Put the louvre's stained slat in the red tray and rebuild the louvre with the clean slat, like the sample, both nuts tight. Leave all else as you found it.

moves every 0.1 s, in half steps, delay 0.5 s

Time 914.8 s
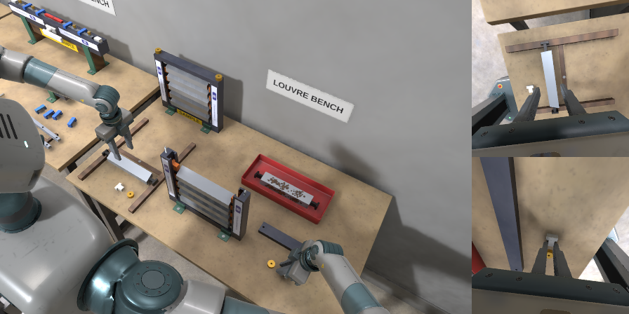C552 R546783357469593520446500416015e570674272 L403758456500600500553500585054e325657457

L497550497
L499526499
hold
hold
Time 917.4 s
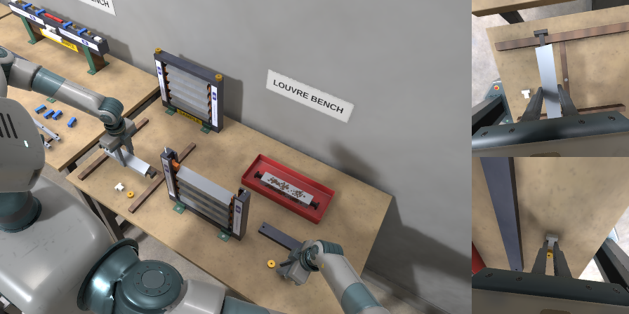C552 R546783357469593520446500416015e570674272 L404767456500600500553500585036e327661458

L515358489e500436494
L516358488e510434495
L522362485e517432496
L541376472
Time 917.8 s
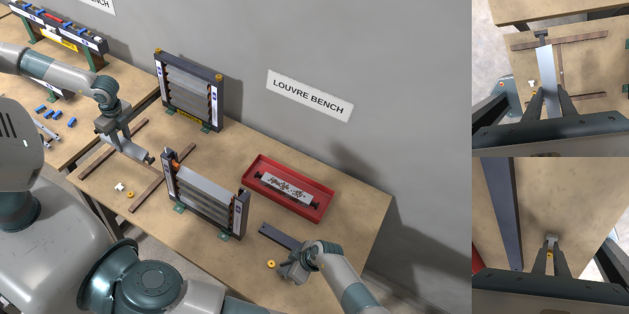C552 R546783357469593520446500416015e570674272 L406741454500600500553500585035e324647456

L566398457
L591432442
L606462431e623454522
L615482423499500499500e634462519
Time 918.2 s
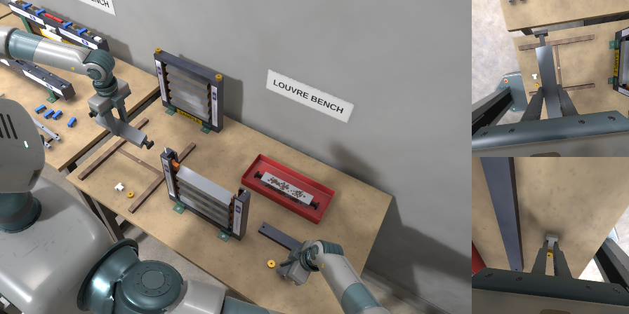C552 R546783357469593520446500416015e570674272 L409717453500600500553500585035e325636455

L616492422e639468513
L618496420e645474507
L616496422e646478500
L618496420e647482493
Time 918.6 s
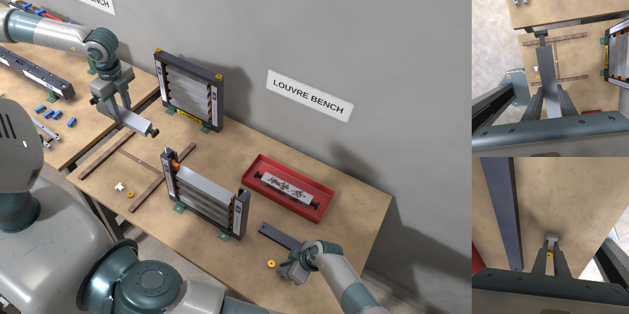C552 R545783357469593520446500416015e570674272 L418702447500600500553500585035e334628457

L616498422e648486483
L616498422e643490476
L616498422e643492467
L616498422
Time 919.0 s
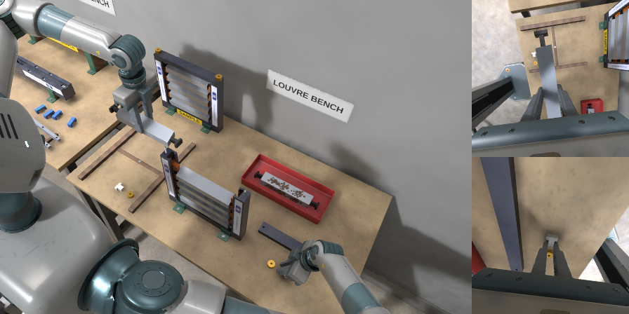C552 R546783357469593520446500416015e570674272 L438700435499600500553500585035e357622459

L614504425
L593532439
L566562454
L534582474
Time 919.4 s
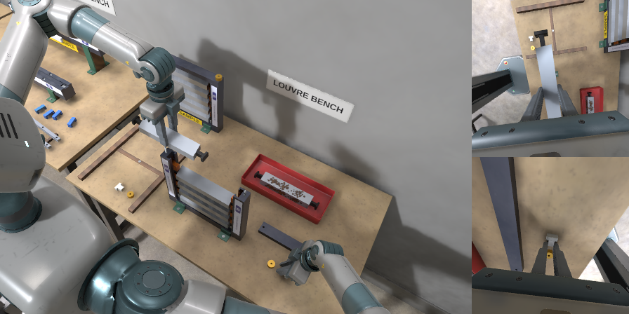C552 R546783357469593520446500416015e570674272 L458700422499600500553500585035e382619457

L514584488
L501562496
L499536499e510520501
L497514500
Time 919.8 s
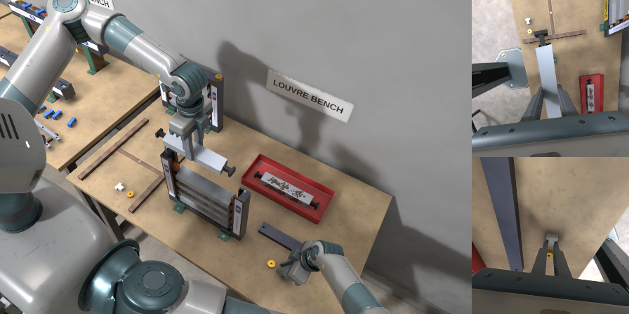C552 R546783356469593520446500416015e570674272 L477701410499600500553501585035e404619451

hold
hold
hold
hold
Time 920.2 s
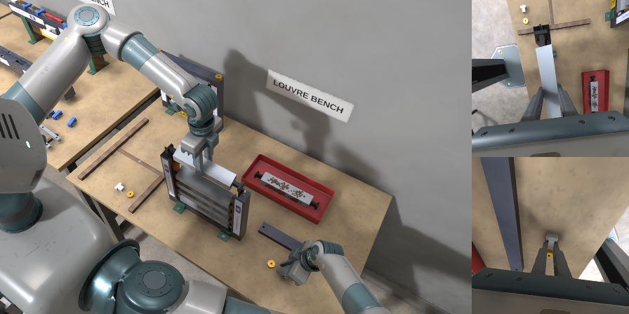C552 R546783357469593520446500416015e570674272 L482714407500600499553500585035e411627451

hold
L496498499
L494498500
hold
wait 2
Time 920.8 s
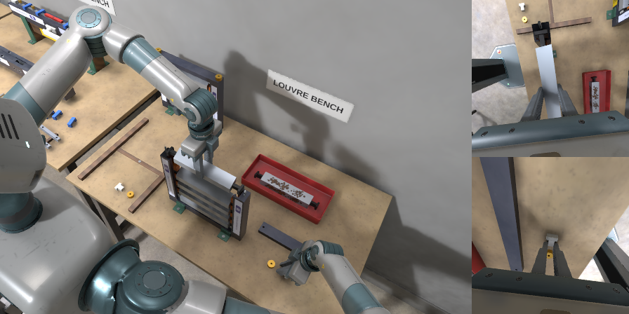C552 R546783357469593520446500416015e570674272 L482717407500600500553500585035e411627451

hold
L497506497
L497514497
L497524497
L497532500
L497542500
L497548500
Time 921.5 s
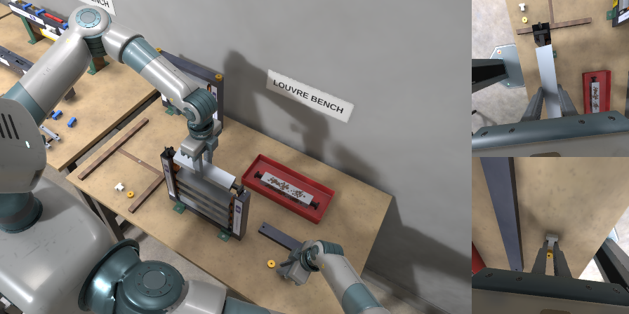C552 R546783357469593520446500416015e570674272 L482717407500600500553500585035e411627451

L497542500
L496532499
L497518497
hold
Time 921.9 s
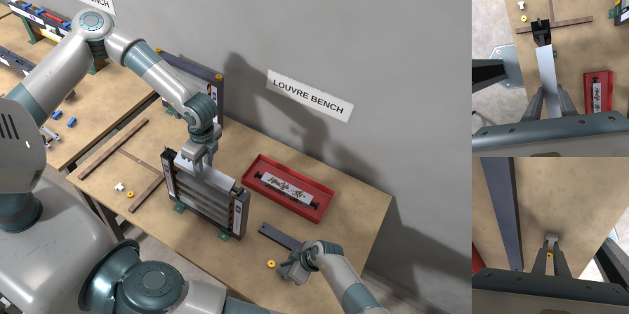C552 R546783357469593520446500416015e570674272 L482721407500600500553500585035e412630451

hold
hold
hold
L497500500499500499519
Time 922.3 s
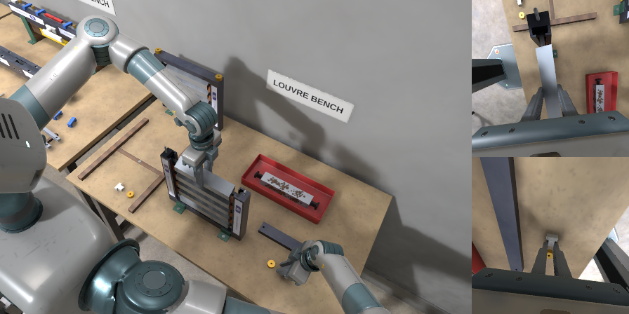C552 R546783357469593520446500416015e570674272 L482728407500600500553500585035e413634451

hold
hold
hold
hold
hold
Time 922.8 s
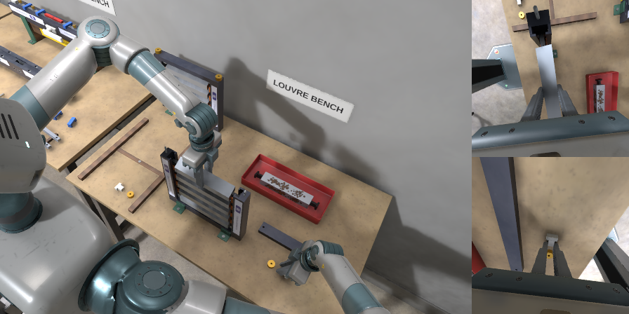C552 R546783357469593520446500416015e570674272 L482728407500600500553500585035e413635451

R497486500 L497482497
R497472500 L496462499
R497444500 L497428500
R494422500 L493400502e481438494
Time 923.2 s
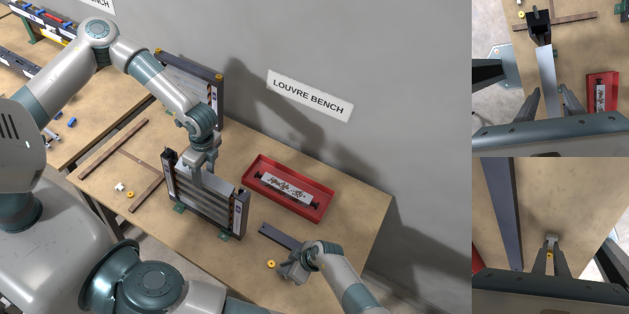C552 R546783357469593520446500416015e570674272 L482729407500600499553500585054e413635452

R490402508 L475388510499500499500
R485390513 L453396522497500497500
R478386521 L423430538495500493500
R473386527500498500500 L398464553494500492500
R470388530e506466508 L383488561494500492500
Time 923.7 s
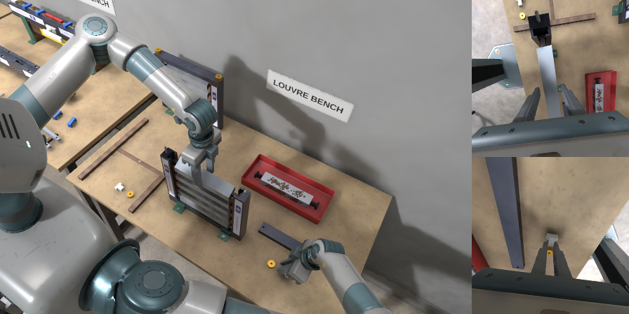C552 R546778357469593520446500416015e570671269 L482722407500600499553500585054e411630451

R469388531 L379498563494500492500
R470388530 L377502561492500490500e333522530
R472388528 L378502560494500489500
R469388528500498500500 L378504560494500489500
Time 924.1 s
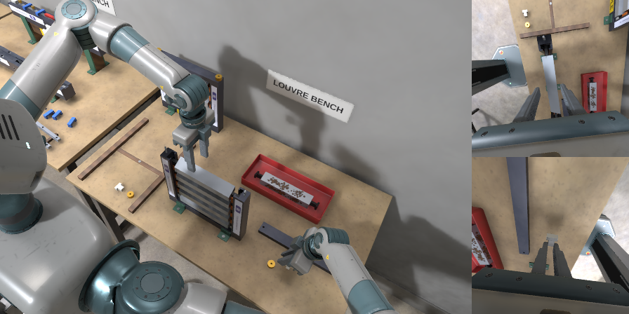C552 R544763358469593520446501416015e570667267 L476707410502600498553500585054e401623453

R470388530 L377510559492500490500
R469388531 L381532551492500490500
R469390531500498500500 L389556540492500490500e349562482
R466390531 L403582523494500489500e373566477
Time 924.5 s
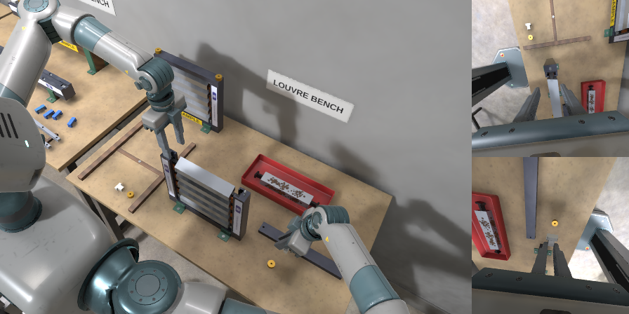C552 R540744364469593520447501415015e570661268 L457706421508600494553500585054e375625460

R464394534 L416600510494500489500
R452406541e509462562 L425612500495500490500
R439420550501498501500e508464575 L430616496495500490500
R422444556 L432618495495500490500
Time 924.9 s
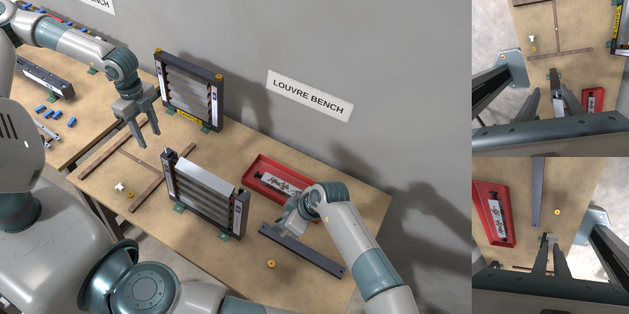C552 R535726369469593520447501415015e571657272 L437708430515598490553500584054e346632461

R412464561 L432618495494500489500
R404480564 L432618495494500489500
R405494563501498499500 L432618495494500489500e439552461
R414518557 L440618495494500492500
